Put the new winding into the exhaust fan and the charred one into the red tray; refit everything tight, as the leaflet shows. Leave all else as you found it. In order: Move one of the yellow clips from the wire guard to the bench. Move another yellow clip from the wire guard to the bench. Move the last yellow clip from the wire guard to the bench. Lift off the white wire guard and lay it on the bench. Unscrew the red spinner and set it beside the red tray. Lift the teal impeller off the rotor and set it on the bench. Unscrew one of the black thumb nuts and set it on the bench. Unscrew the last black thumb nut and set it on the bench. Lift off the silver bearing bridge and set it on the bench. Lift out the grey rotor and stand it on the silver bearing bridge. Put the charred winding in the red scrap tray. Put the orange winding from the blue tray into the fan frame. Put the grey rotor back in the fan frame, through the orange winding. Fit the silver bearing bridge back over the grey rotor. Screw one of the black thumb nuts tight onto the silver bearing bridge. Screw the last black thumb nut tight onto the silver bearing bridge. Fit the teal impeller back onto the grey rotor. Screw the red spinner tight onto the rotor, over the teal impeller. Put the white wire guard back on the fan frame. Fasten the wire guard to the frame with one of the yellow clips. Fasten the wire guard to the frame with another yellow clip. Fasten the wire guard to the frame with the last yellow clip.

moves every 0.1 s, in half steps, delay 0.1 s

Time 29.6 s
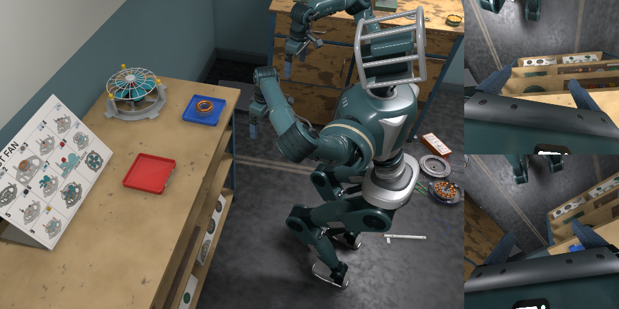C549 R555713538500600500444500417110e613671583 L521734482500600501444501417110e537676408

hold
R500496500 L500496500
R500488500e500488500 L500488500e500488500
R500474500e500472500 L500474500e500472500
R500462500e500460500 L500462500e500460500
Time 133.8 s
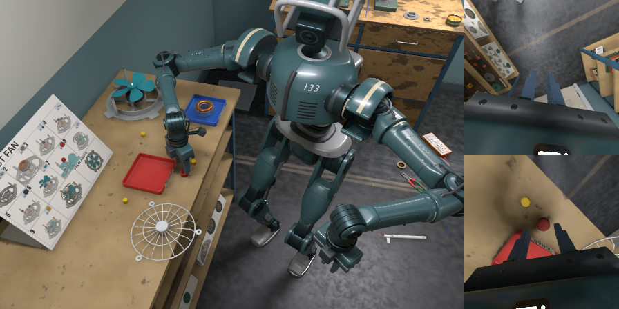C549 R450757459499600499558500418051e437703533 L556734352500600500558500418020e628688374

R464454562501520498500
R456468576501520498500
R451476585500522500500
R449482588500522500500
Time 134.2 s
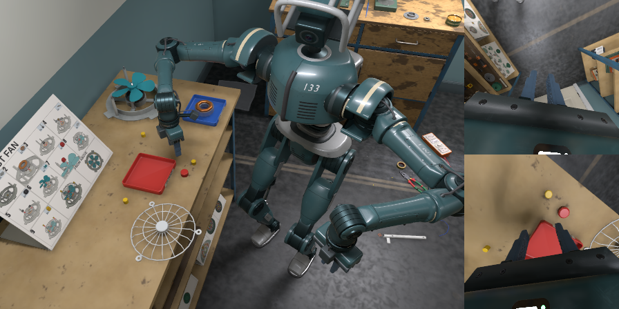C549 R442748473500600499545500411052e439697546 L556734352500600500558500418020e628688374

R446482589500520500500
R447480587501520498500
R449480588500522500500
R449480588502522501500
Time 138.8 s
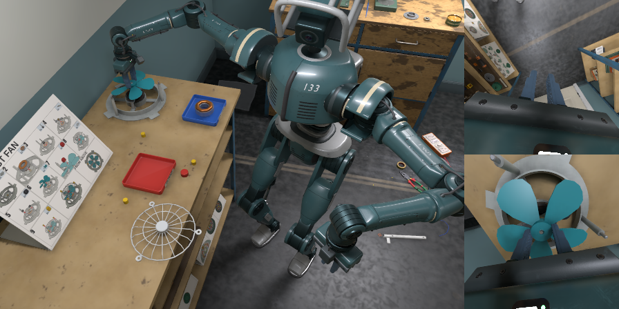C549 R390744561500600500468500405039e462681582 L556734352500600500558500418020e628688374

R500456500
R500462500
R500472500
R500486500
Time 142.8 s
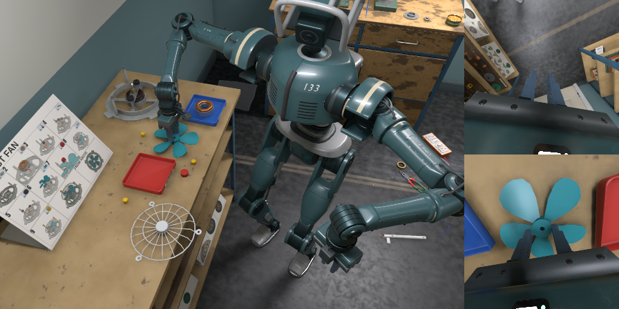C549 R437762500499600499464498407038e452688572 L556734352500600500558500418020e628688374

R457470542500540500500
R448472550500542500500
R447476552501540498500
R450478550503540499500
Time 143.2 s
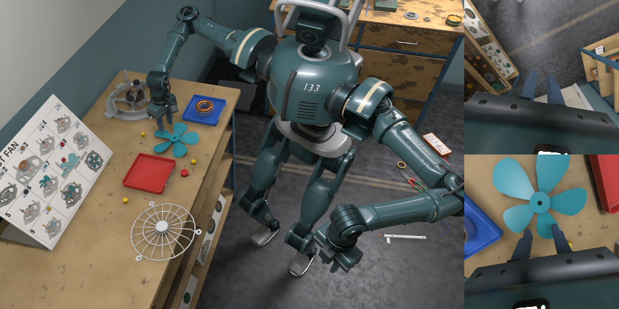C549 R429756509499600499439498421038e456684577 L556734352500600500558500418020e628688374

R451480548502540501500
R452480546500540500500e514496512
R451480548500540500500e514500512
R451480548502540501500
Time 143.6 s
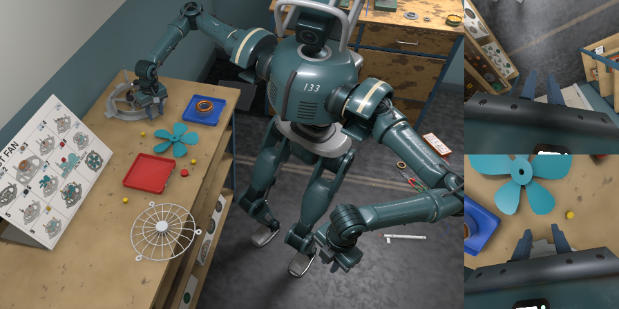C549 R418751519499600499419499442038e460681580 L556734352500600500558500418020e628688374

R451482548502540501500
R452480546500540500500
R451480548500540500500
R451480548500540500500
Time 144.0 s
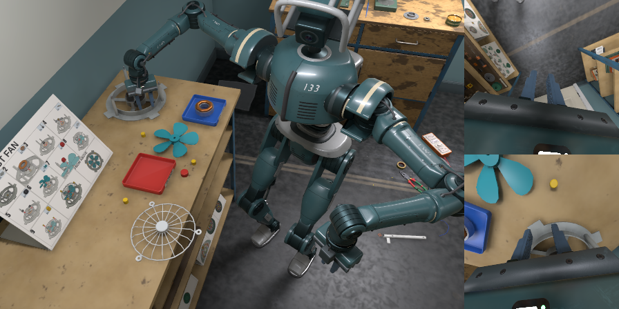C549 R409747529500600500405499468038e461681582 L556734352500600500558500418020e628688374

R451480548502540501500
R452480546502540501500
R450482547500540500500
R452488546500540500500
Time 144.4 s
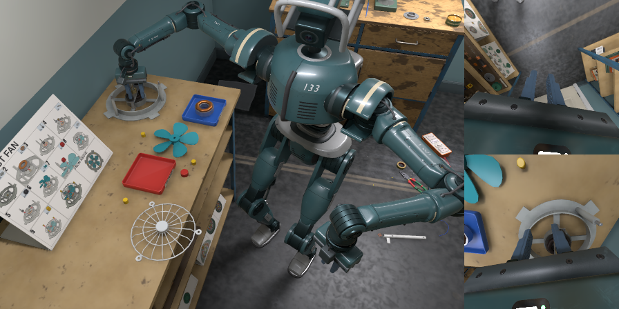C549 R398743539500600500400500497038e461681581 L556734352500600500558500418020e628688374

R457496542500540500500
R467510534502540501500
R478526522502540501500
R489528512502556501500
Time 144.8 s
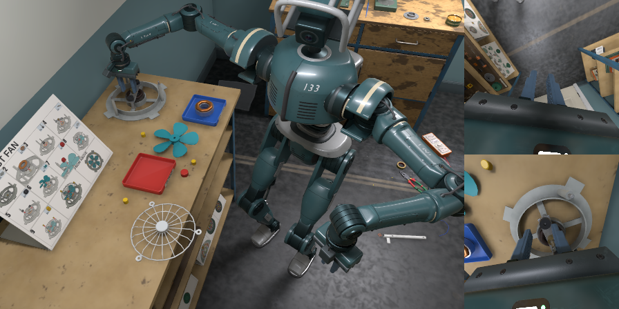C549 R390744547500600500403500526038e458682579 L556734352500600500558500418020e628688374

R495514504500580500500
R500502500500598500500
R501500498502606501500
R500500500502608501500
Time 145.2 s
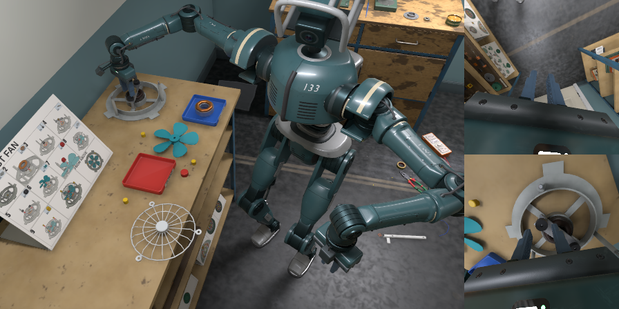C549 R390746548501600500434500575038e458683578 L556734352500600500558500418020e628688374

R500500500501608503500
R500500500499608502500e501504503
R500500500499608502500
R500500500500608500500
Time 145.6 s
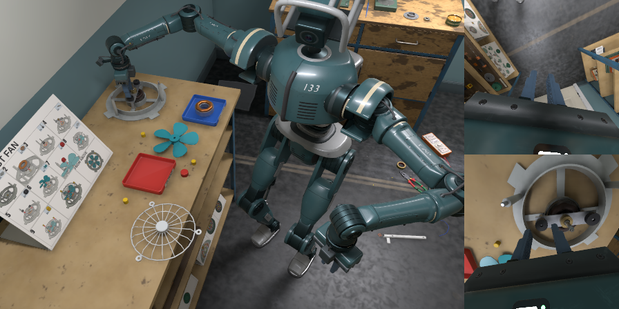C549 R389746548500600500506500600038e458682578 L556734352500600500558500418020e628688374

R500500500502608501500
R500500500502608501500
R500500500500608500500
R500500500500608500500
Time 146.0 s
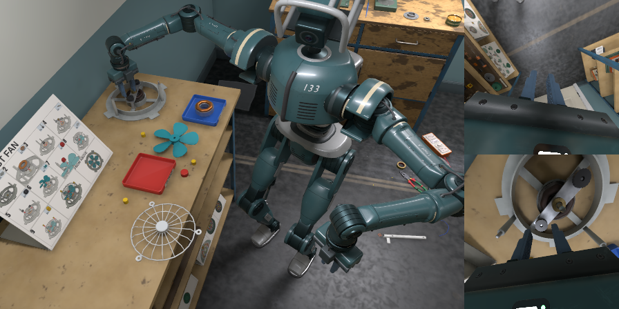C549 R389746548500600501574499567038e458683578 L556734352500600500558500418020e628688374

R500500500500608500500
R500500500502608501500
R500500500501608503500
R501500498501608503500
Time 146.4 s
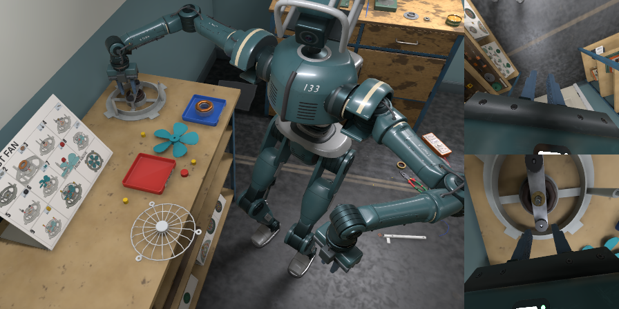C549 R389746548500600501600500496038e457682578 L556734352500600500558500418020e628688374

R500500500500608500500e499506502
R500506500498586499500
R498516499497544501500
R502520501499512502500
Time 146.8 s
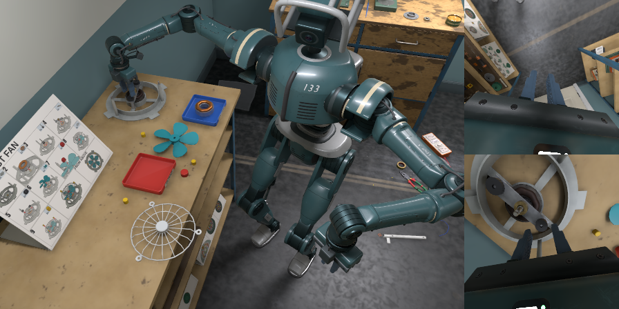C549 R389747548500600500576500435038e457683578 L556734352500600500558500418020e628688374

R500512500
hold
hold
hold
R500508500
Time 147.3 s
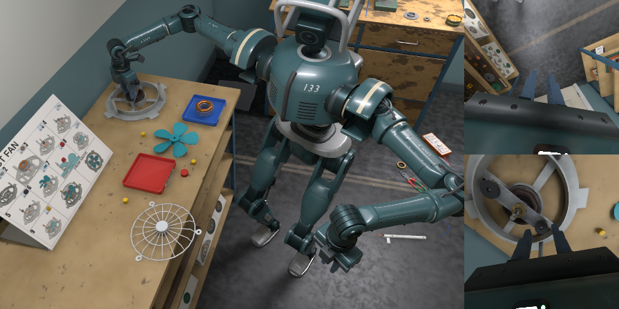C549 R389749548500600500575500434038e458683578 L556734352500600500558500418020e628688374

R500518500500500500497
R500526500
R500524500
R500514500
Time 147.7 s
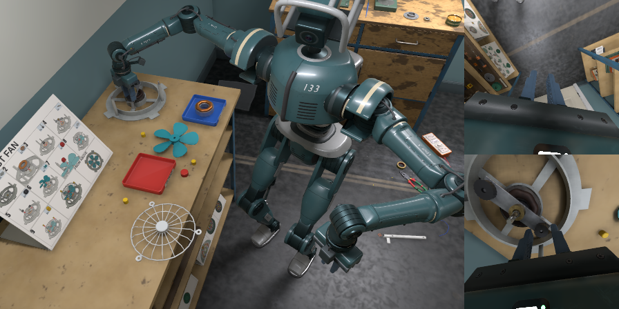C549 R389753548500600500575500434035e457683578 L556734352500600500558500418020e628688374

R499506502
hold
hold
R500500500500500500465
hold
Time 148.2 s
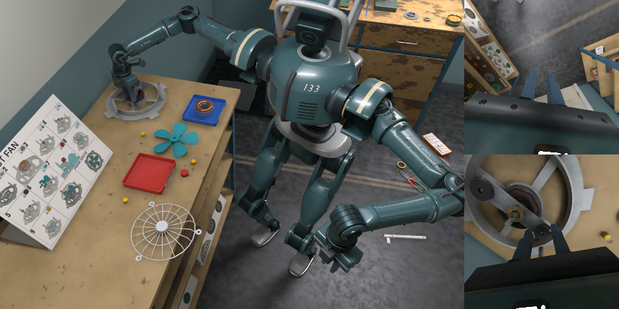C549 R389755548500600500575500434035e457683577 L556734352500600500558500418020e628688374

hold
hold
hold
hold
R500500500500452500500
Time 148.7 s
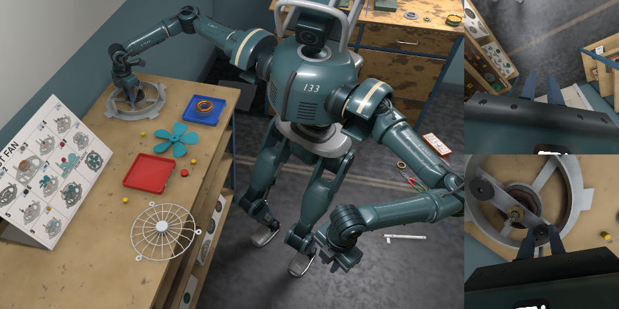C549 R389755548500600500575500434026e457683577 L556734352500600500558500418020e628688374

R500500500500406500500
R500500500500386500500
R500500500500384500500
R500500500500384500500
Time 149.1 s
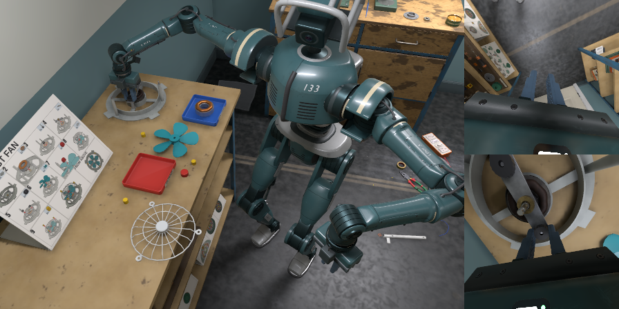C549 R389755548500600500598500481026e457683577 L556734352500600500558500418020e628688374

R500500500500384500500
R500500500500384500500
R500500500500382500500
R500500500500384500500
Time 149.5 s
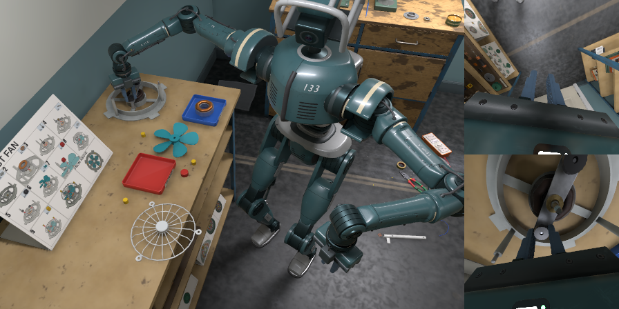C549 R389755548500600500580500560026e457683577 L556734352500600500558500418020e628688374

R500500500500384500500e501504503
R500500500499384502500
R500500500499382502500
R500500500499382502500
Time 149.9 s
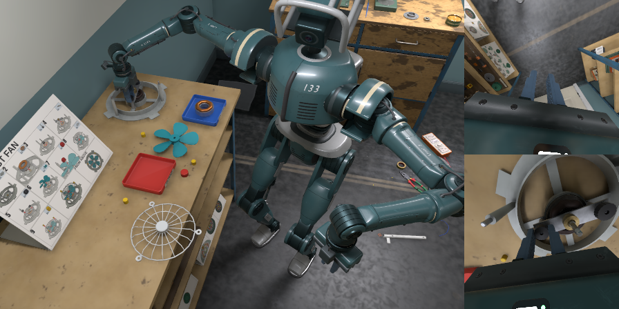C549 R389754548500600499510501600026e457683577 L556734352500600500558500418020e628688374

R500500500500384500500
R500500500500384500500
R500500500499384502500
R500500500499384502500
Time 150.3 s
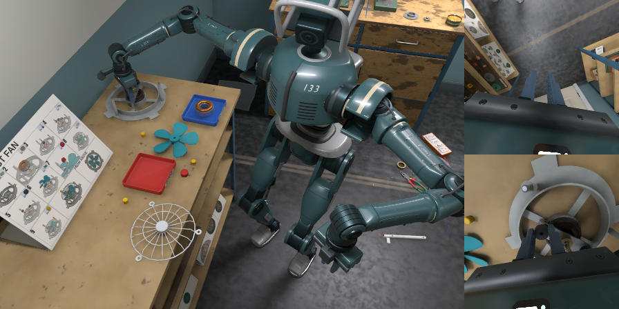C549 R389754548500600499433501574026e457683577 L556734352500600500558500418020e628688374

R500500500500384500500
R500500500502382501500
R500500500501382503500
R500500500499384502500e501506503 Le499500502
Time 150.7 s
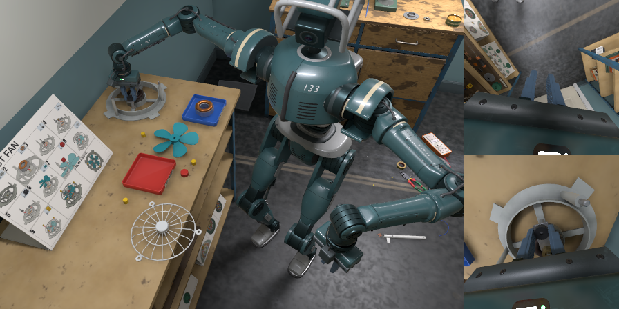C549 R389754548500600499400500500026e457683577 L556734352500600500558500418020e628688374

R500500500499384502500
R500500500499384502500
R500500500499384502500
R500500500499384502500
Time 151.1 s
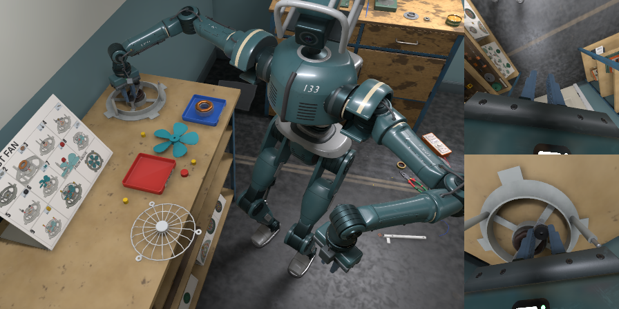C549 R389754548500600499433500426026e457684577 L556734352500600500558500418020e628688374

R500500500499390502510
R500500500499428502508
hold
R500500500500496500500
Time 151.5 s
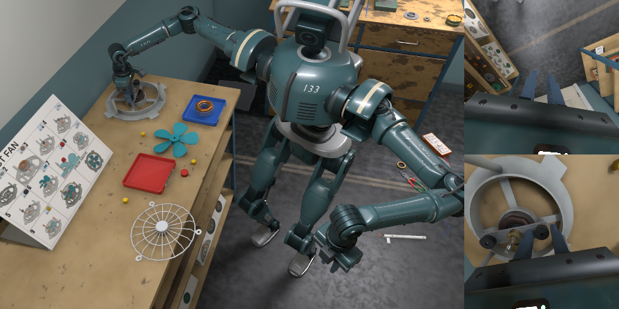C549 R389754548500600500498500400034e457684577 L556734352500600500558500418020e628688374

hold
hold
hold
R500500500500546500500
R500500500500594500500
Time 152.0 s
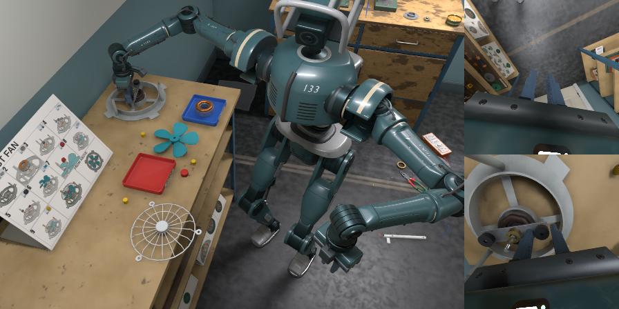C549 R389754548500600500498500400034e457684577 L556734352500600500558500418020e628688374

R500500500500616500500
R500500500500616500500
R500500500500616500500
R500500500499616502500
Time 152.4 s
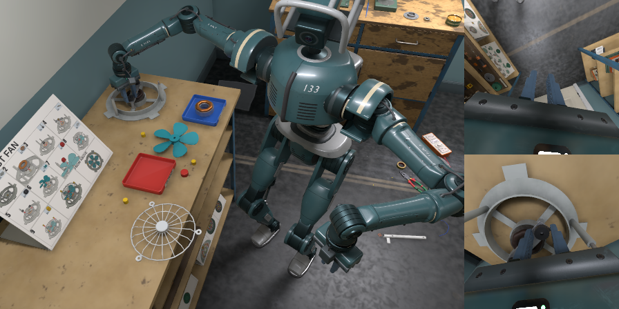C549 R389755548500600500426500433034e457683577 L556734352500600500558500418020e628688374

R500500500499616502500
R500500500498616499500
R499500497498616499500
R499500497500616500500
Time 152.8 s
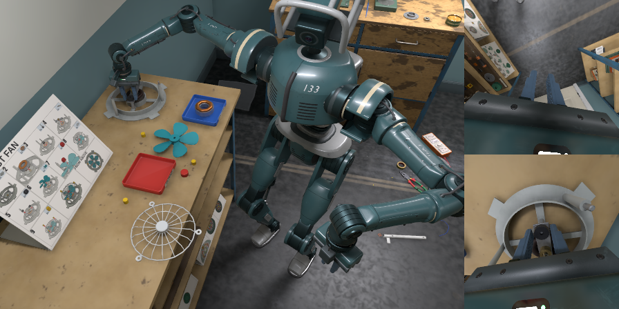C549 R389754548500600499401500510034e457683577 L556734352500600500558500418020e628688374

R500500500500616500500
R500500500500618500500
R499500502500616500500e501504503
R500500500500616500500
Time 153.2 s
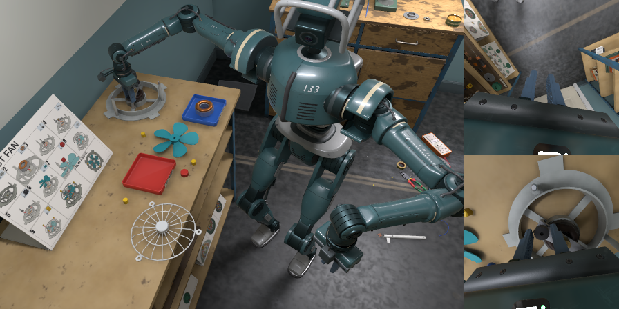C549 R389754548499600499441500581034e457682577 L556734352500600500558500418020e628688374

R500500500500616500500
R500500500500616500500
R500500500500616500500
R500500500498618499500
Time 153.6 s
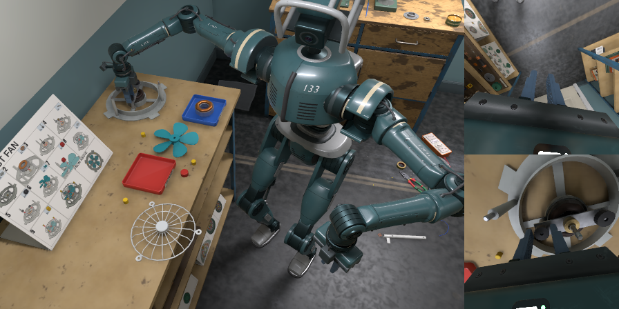C549 R389754548499600500520500598034e457683577 L556734352500600500558500418020e628688374

R500500500498618499500
R500500500500616500500
R500500500500616500500
R500500500500616500500
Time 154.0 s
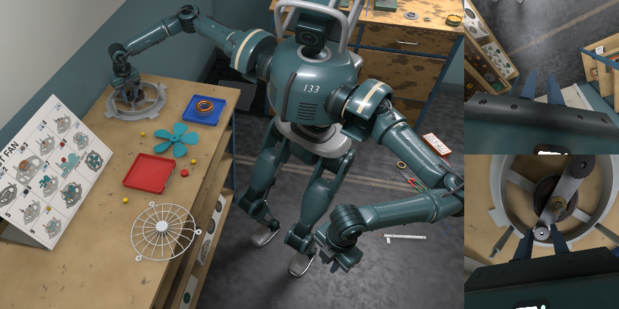C549 R389754548500600499586501551034e457683577 L556734352500600500558500418020e628688374

R500500500500616500500
R500500500500616500500e499506502
R500500500500616500500
R500500500498608499500
